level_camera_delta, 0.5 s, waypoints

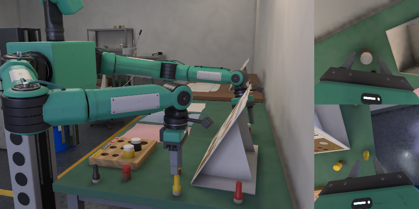R 50 362 789, 1 100 0, -28 0 -96, 40. L 404 382 1293, 16 97 -20, -79 0 -62, 68. Base. Camera 1250, 0 22 98, 100 2 0

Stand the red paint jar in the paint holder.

R500500500 L499524500 B500500500
